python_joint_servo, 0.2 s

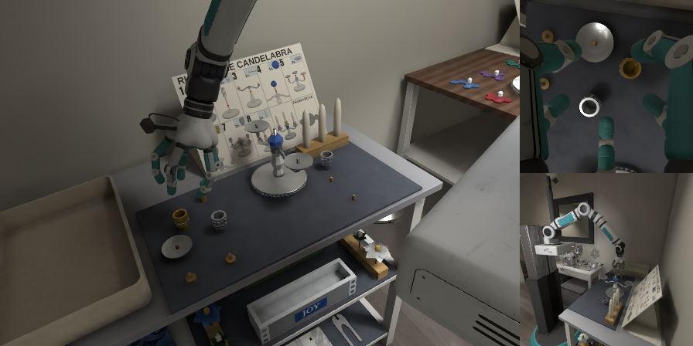R joints -4 54 85 40 46 36, 662 163 996, 0 46 -89, 48 -78 -40, 80, tips 0 -48 146, 46 -15 147, 28 39 147, -28 39 146, -46 -15 147. Torso joints 859. Base. Camera 85 414 1437, 63 -50 -59, -68 -73 -10
arm.servo_j([-0.078, 0.941, 1.489, 0.691, 0.798, 0.632])
arm.gripper.move(0.080)
arm.move_thumb(0.000, -0.048, 0.146)
arm.move_index(0.046, -0.015, 0.147)
arm.move_middle(0.028, 0.039, 0.147)
arm.move_ring(-0.028, 0.039, 0.146)
arm.move_little(-0.046, -0.015, 0.147)
torso.move(0.859)
base.move(0.000, 0.000, 0.000)

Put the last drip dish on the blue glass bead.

arm.servo_j([-0.129, 1.004, 1.466, 0.801, 0.811, 0.449])
arm.gripper.move(0.081)
arm.move_thumb(0.000, -0.049, 0.147)
arm.move_middle(0.028, 0.038, 0.147)
arm.move_ring(-0.028, 0.039, 0.147)
